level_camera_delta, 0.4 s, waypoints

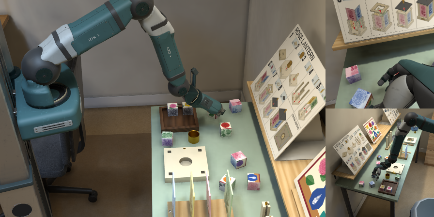R 151 1063 1387, 14 74 66, 84 26 -47, 32, tips 15 14 124, 15 79 125, 6 44 74. Base. Camera 1129, -2 60 80, 100 4 0

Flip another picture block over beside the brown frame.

R506538531501495499503t500498500i500503500m500500500 B500500500
